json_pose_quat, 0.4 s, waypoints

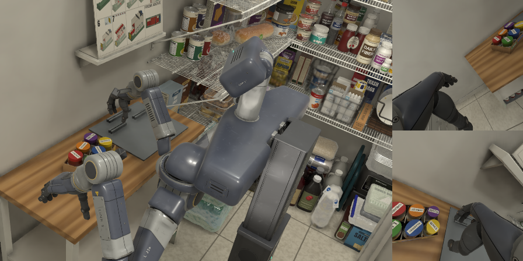R 546 -132 202, 1 -2 -100, 96 -28 1, 50, tips 15 14 124, 24 79 125, 6 79 125, -10 41 66, -22 39 59. L 331 343 241, 0 0 -100, -100 0 0, 96, tips 15 12 123, 21 -106 124, 4 -106 125, -13 -107 122, -28 -104 102. Base. Camera -226 932 1070, 32 -77 -56, -85 -49 18
{"right": {"position": [0.546, -0.132, 0.202], "rotation": [0.009, 0.799, 0.601, -0.002], "gripper": 0.050, "thumb": [0.015, 0.014, 0.124], "index": [0.024, 0.079, 0.125], "middle": [0.006, 0.079, 0.125], "ring": [-0.010, 0.041, 0.066], "little": [-0.022, 0.039, 0.059]}, "left": {"position": [0.331, 0.343, 0.241], "rotation": [0.002, 0.707, -0.707, 0.000], "gripper": 0.096, "thumb": [0.015, 0.012, 0.123], "index": [0.021, -0.106, 0.124], "middle": [0.004, -0.106, 0.125], "ring": [-0.013, -0.107, 0.122], "little": [-0.028, -0.104, 0.102]}, "base": [0.000, 0.000, 0.000]}

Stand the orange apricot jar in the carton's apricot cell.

{"right": {"position": [0.538, -0.143, 0.202], "rotation": [0.002, 0.799, 0.602, -0.001], "ring": [-0.010, 0.041, 0.065], "little": [-0.021, 0.039, 0.059]}, "left": {"position": [0.331, 0.344, 0.241]}}
